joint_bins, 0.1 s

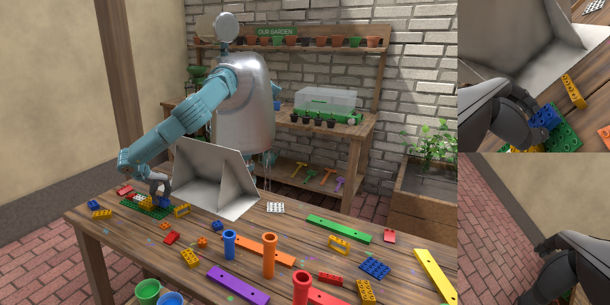R joints -49 19 92 120 86 -84 -29, 98 -581 215, 0 0 -100, 97 -25 0, 96, tips 15 -12 123, 21 106 124, 4 106 125. L joints 81 82 -109 93 123 -70 -124, 295 426 58, 0 0 -100, 48 88 0, 25, tips 15 -26 124, 23 -66 125, 7 -66 125. Torso joints 290. Base. Camera -31 1360 654, 7 -92 -40, -100 -6 -2

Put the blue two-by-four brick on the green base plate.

128 128 128 128 128 128 128 255 128 128 128 128 128 128 128 128 128 128 127 128 127 128 128 127 27 128 128 128 128 128 128 128 128 128 128 128 128 128
